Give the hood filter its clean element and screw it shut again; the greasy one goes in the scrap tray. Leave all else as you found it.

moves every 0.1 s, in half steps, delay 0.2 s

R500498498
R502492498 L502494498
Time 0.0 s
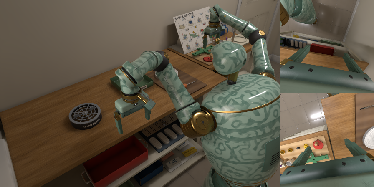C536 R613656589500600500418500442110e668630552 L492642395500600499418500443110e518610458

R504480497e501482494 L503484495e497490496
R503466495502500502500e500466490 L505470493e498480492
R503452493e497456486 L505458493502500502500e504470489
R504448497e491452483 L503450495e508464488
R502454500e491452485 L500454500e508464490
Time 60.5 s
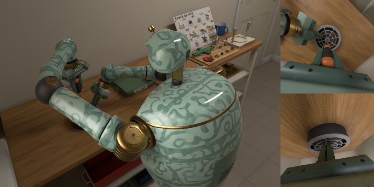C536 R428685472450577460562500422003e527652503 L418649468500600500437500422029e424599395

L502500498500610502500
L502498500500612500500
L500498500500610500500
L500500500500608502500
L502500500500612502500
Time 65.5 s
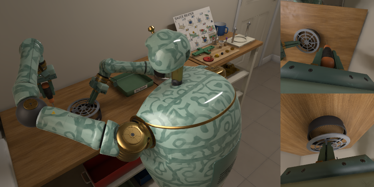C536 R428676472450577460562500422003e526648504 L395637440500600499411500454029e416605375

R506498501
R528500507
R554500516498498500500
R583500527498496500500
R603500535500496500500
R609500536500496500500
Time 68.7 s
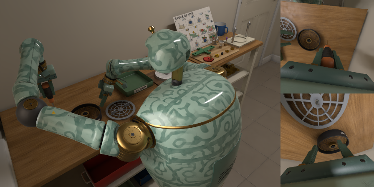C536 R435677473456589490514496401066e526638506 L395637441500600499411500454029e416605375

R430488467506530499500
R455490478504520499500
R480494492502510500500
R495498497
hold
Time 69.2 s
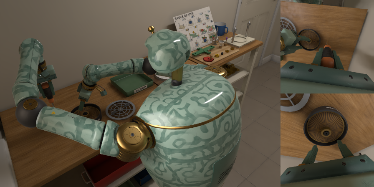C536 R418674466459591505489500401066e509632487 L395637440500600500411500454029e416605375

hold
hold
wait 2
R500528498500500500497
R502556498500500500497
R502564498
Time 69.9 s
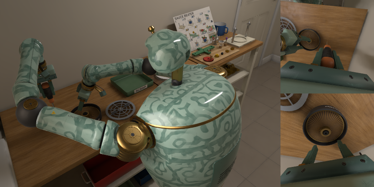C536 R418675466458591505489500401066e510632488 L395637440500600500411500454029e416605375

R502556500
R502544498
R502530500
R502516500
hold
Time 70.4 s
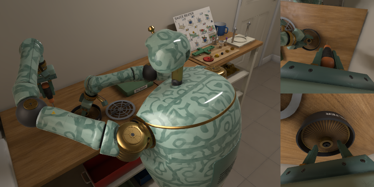C536 R418690465458591505489500401063e510640487 L395637440500600500411500454029e416605375

hold
hold
R502498500500500502472
hold
R502498500500500500500
hold
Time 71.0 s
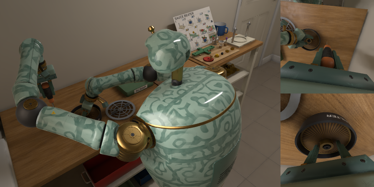C536 R419691465458590505489500401043e510642487 L395637440500600500411500454029e416605375

R500486498
R500464498500500500492
R500442500
R502430500e496456503
R513436516500506500500e510458518
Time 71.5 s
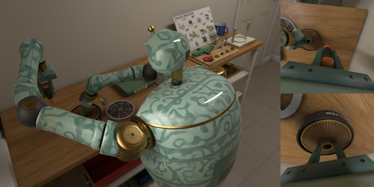C536 R418687465458591505489500401041e510640487 L395637441500600499411500454029e416605375

R536456546500514498500e527470544
R556476577498522498500
R569492594498528498500
R577500601499530496500
R577502601499530496500
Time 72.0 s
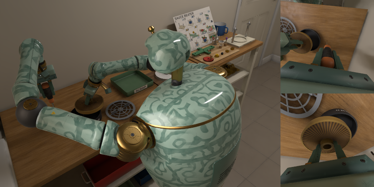C536 R427675477459591509477499403041e515631496 L395637441500600500411500454029e416605375

R577500601500530498500
R577502603500532500500
R579502603500532500500
R579502603502530500500
R577502601502530500500
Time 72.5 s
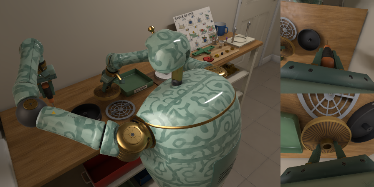C536 R447675504464591520450499413041e534630514 L395637441500600500411500454029e416605375

R574502598500530502500
R563500581500524502500
R543500555502516500500
R524500530502510500500
hold
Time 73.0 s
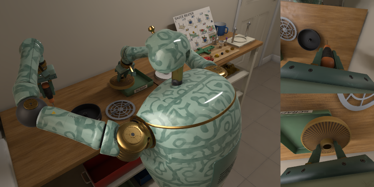C536 R467676530470591529430500429041e555630523 L395637441500600499411500454029e416605375

R502498502
hold
hold
R520502519
R541508541
R548520550
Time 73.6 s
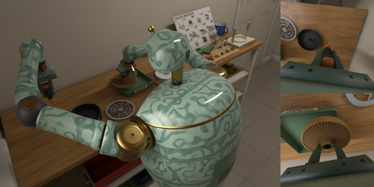C536 R468676532470591530428500430041e556630523 L395637440500600500411500454029e416605375

R546532546
R528548529
R510556510
R502548502
R502532500500500500523
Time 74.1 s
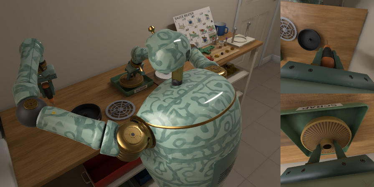C536 R478686543470591530428500430041e567635525 L395637441500600500411500454029e416605375

R502516498
hold
hold
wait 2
R502468498
R506438501500502500500e503462504
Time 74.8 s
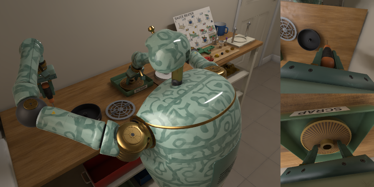C536 R478692543470591530428500430064e567639525 L395637441500600499411500454029e416605375

R529426511500506500500
R555432522500512498500
R584454534500518498500
R604480543498522500500
R612494543498524500500
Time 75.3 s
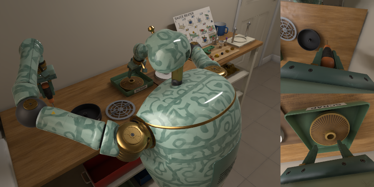C536 R486676546473591532424500435064e576630526 L395637440500600500411500454029e416605375

R615494545500526498500
R613494545500524498500
R610494544500524500500
R610496544502524500500
R603494539502522500500
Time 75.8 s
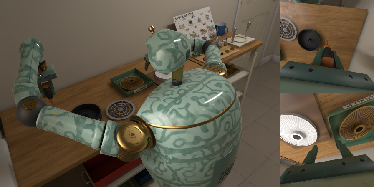C536 R516675558480591536411500454064e601630523 L395637440500600500411500454029e416605375

R577494530500518500500
R551496519500512500500
R524498510
hold
hold
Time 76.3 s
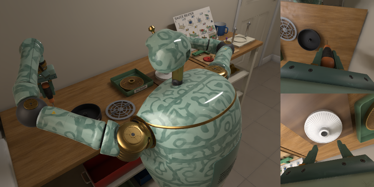C536 R537674566486591540405499468064e612630518 L395637440500600500411500454029e416605375

hold
hold
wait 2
R500526498
R498554498
R498564498
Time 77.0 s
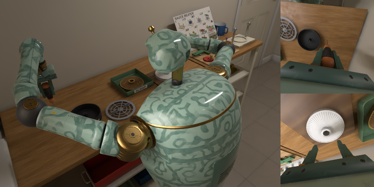C536 R537676567486591540405500468064e612630518 L395637440500600500411500454029e416605375

R500554500 L500498500
R502542498
R502530498
R500514500
hold
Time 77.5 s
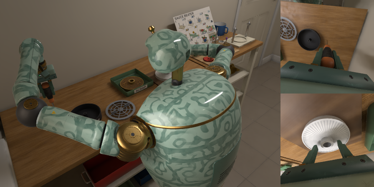C536 R537689567486591540405500469064e612634518 L395637441500600499411500454029e416605375

hold
R502498498
hold
hold
R502498500500500500471
hold
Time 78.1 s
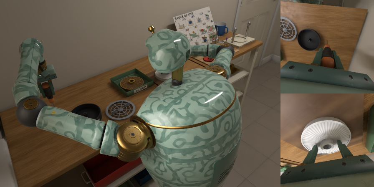C536 R537690566486591540405500468064e612634518 L395637441500600499411500454029e416605375

R500498500
hold
R500494498
R502476498502500500495
R502452498
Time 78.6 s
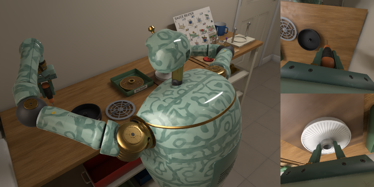C536 R537690567486591540405500468039e612634518 L395637441500600499411500454029e416605375

R500436498
R495432495498498500500e494476503
R466448472498490498500
R434468446497480496500
R412486426495472497500
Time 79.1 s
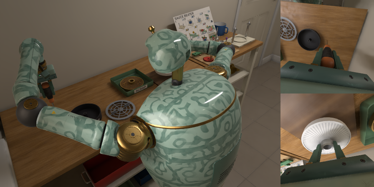C536 R537678566486591540405500468039e612631518 L395637441500600499411500454029e416605375

R400496418495468497500
R398502414495466497500
R398502414496466499500
R400502416498466500500
R397502412498466500500
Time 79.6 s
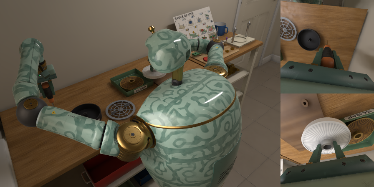C536 R513674547480593532417501445039e597629524 L395637441500600499411500454029e416605375

R398502414498466500500e405496504
R398502414498466500500e404496498
R397502412498466502500
R400502414499468504500
R400500414501466504500
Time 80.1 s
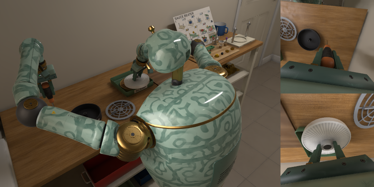C536 R483675522471593522441501419039e567629525 L395637441500600499411500454029e416605375

R400500414501466504500
R398502414501466504500
R400502416501468506500
R403500419502468508500
R410500426501470506500
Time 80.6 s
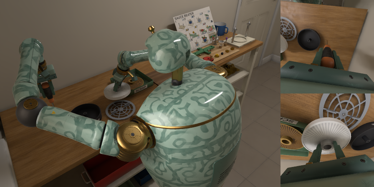C536 R455676498464593511469499405039e540632517 L395637441500600499411500454029e416605375

R434500446501480506500
R461498467503488506500
R483498487501494504500
hold
R502498500500500500500
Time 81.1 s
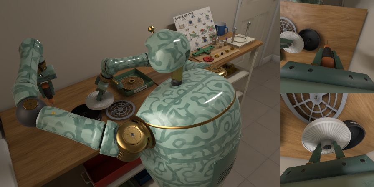C536 R437676483458591505489500401039e527634508 L395637441500600500411500454029e416605375

hold
hold
hold
R500498502
hold
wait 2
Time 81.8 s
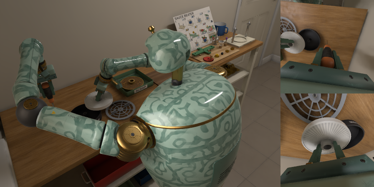C536 R437676483458591504489500401039e527634508 L395637441500600499411500454029e416605375

R484498479
R463500458
R451500448
R449498447
R451498446500500502500
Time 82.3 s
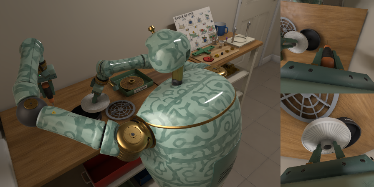C536 R431677478459591504489500401039e522634504 L395637441500600499411500454029e416605375

R453502448
R468514463
R486526482502500502500
R497528496
R500526500
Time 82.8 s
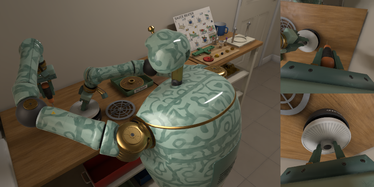C536 R420680466458591505489500401039e510635489 L395637440500600500411500454029e416605375

R502534500
R502540500
R502536500
R502530500500500500526
R500516500
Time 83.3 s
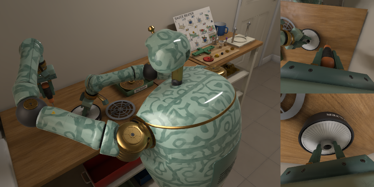C536 R419690465458591505489500401039e511641488 L395637441500600500411500454029e416605375

hold
R502498500
hold
hold
hold
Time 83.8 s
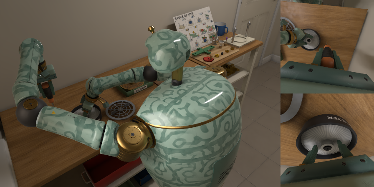C536 R419692466458591505489500401065e511642488 L395637441500600500411500454029e416605375

R502466500 L512498510500524500500
R509438502498498502489 L523498522500548500500
R538442517496486503500 L531498533500566502500
R569462531496470503488 L536498538502576502500
R594482543495460505500 L539498541502582500500
R605500547493456507491 L538498539500584500500e507502537
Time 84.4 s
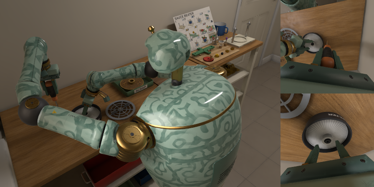C536 R425682468456590501496499400042e518638498 L400637446500600500400500491029e416607381

R609510548493456507500 L536498538500582500500e510498533
R611512548494456509500 L536498538502582500500e511496535
R609510548494456511500 L536500538502580500500e511498537
R612510549494456513500 L536498540500582502500e514502540
R607510546495458515500 L538498539500582502500e516500538
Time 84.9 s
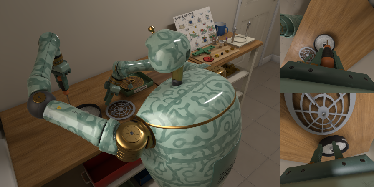C536 R450681479453586481531496405033e543646516 L409637456501600500418500557029e418607388

R600508544495460515500 L536500538502580500500e515498536
R576506532496470513500 L530502529502564500500e512502528
R549506521496482509500 L518506521500546500500e508510521
R524502510497490505500 L508502511500526500500e505508513
R508500500500496500500 Le501504504
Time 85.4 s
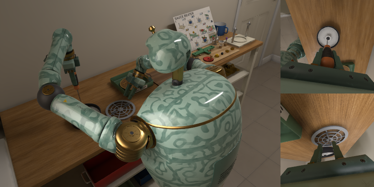C536 R477684492451577459564500423033e576654522 L419638467500600500481500598029e423608399

hold
hold
hold
hold
hold
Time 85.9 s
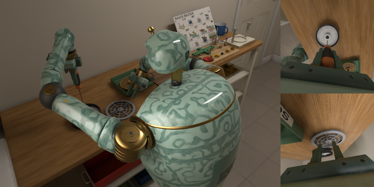C536 R479684493452577457566500425033e577654523 L419638468500600500489500599029e423609400

hold
R492516491500500500497
R484532481
R482534479
R484526483
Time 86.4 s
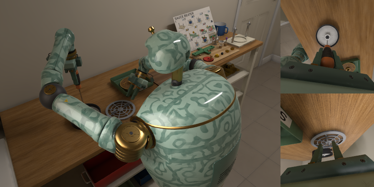C536 R478686491452577457566500425030e576655522 L419638467500600500488500599029e423609400

R487522486
R487520488
R492512491
hold
hold
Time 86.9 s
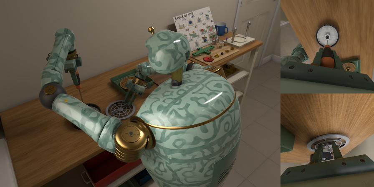C536 R474693487452577457566500425030e572660520 L419638467500600500488500599029e423609400

hold
R500498500500500500471
hold
hold
hold
R502494500
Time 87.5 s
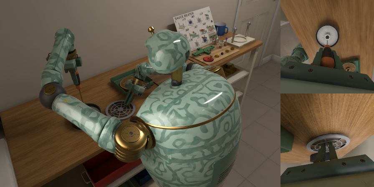C536 R474693487452577457566500425003e572660520 L419638467500600500488500599029e423609400

R502468500
R497440496
R478428490e471458508
R452432483500502500500e445460503
R419458473500504500500e416476490
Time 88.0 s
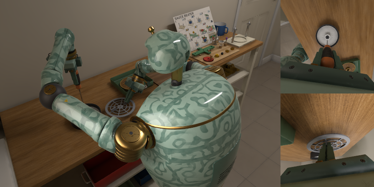C536 R473685487452577458566500425003e568654522 L419638468500600500488500599029e423608400

R393486466500504502500
R382498462500504502500
R382498460500504502500
R388498461500506502500
R399500465
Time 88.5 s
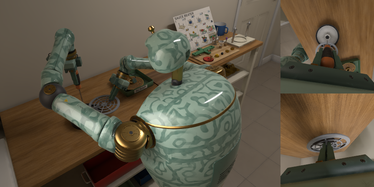C536 R451678480452577458565499424003e547651517 L419638468500600500488500599029e423608400

R428510475500504502500
R463518487
R485514497
hold
hold
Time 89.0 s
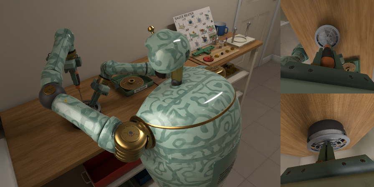C536 R428680472450577460563499422003e526650504 L419638467500600500488500599029e423608400

hold
hold
hold
R502498498
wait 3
R500500500
R500502502
R502502500
R502502500
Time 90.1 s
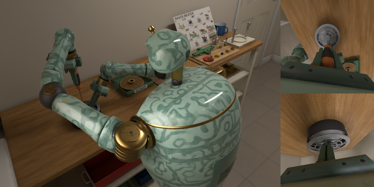C536 R428681473450577460562500422003e526650504 L419638467500600500488500599029e423608400

R502502500
R502502500
R502502500
R502504498
hold
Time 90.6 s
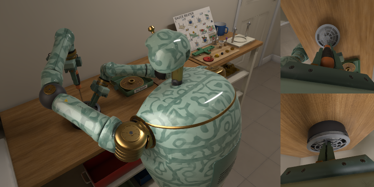C536 R428682473450577460562500422003e527651504 L419638467500600500488500599029e423608400

R502502498
hold
R502502500
R502502500
R502504500
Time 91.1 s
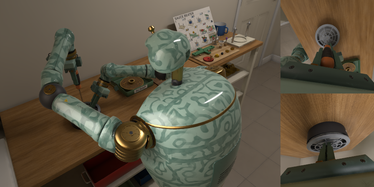C536 R428683472450577460562500422003e527651504 L419638467500600500488500599029e423608400

R502504498
R500506498
R500506498
R502506500
hold
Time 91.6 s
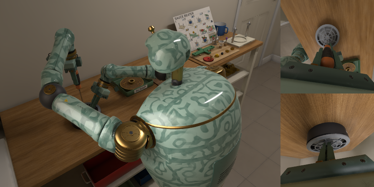C536 R428684472450577460562500422003e527652504 L419638467500600500488500599029e423608400

hold
R500502500
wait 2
L500502500500472500500
L500506500500442500500
L500510498500418500500
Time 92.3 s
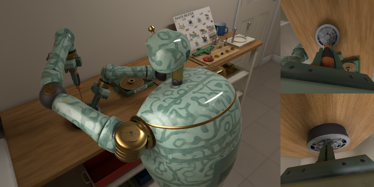C536 R428685472450576459562499422003e527653504 L419638467500600500486500599029e423608400

L500510498500402500500
L500510498500396500500
L500510500500394500500
L500510500500396500500
L500510500500396498500
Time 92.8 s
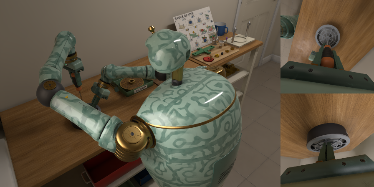C536 R428685472450576459562499422003e527653504 L419641467500600500416500554029e423603397

L498510500500394498500
L498510500500396500500
L500510500498394500500
L500510498498396500500
L500510498500396500500e504490499
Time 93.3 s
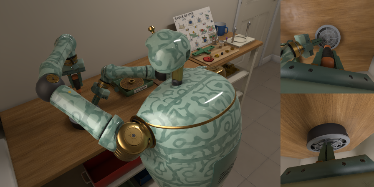C536 R428685472450576459562500422003e527653504 L419645468500600500413500451029e427596396

L500510500500396500500e500500498
L500512500500394500500e495508497
L500510500500398500500e497504496
L500508500500414500500e498504498
L500506500500438500500e498504498
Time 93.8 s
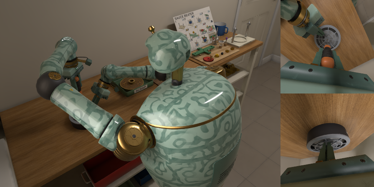C536 R428685472450576460562500422003e527653504 L418648468500600500484500401029e427595396

L500504498500464500500
hold
hold
hold
hold
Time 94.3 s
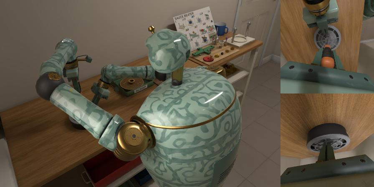C536 R428685472450576459562500422003e527652504 L418649468500600500523500403029e427595395

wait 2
L502502500
L502506500
L502512500
L502516500500508500500
L500510500500548500500
L500508500500590500500
